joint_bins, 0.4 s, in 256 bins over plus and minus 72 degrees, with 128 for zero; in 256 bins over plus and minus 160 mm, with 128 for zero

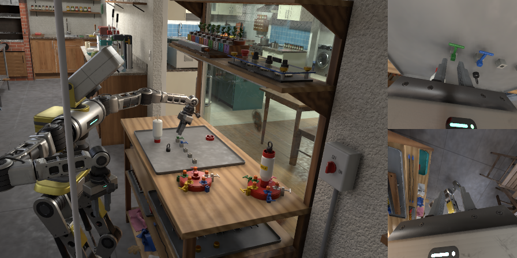R joints 102 93 -98 130 -88 93 -113, 297 -362 102, 0 0 -100, -50 -87 0, 37. L joints 92 63 -104 43 -77 105 9, 396 558 70, -33 -18 -92, 49 -87 0, 26. Torso joints 420. Base. Camera 736 -1314 796, -12 93 -35, 99 15 5

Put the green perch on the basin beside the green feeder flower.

128 128 128 128 128 128 128 85 124 127 128 127 129 124 127 59 128 128 128 128
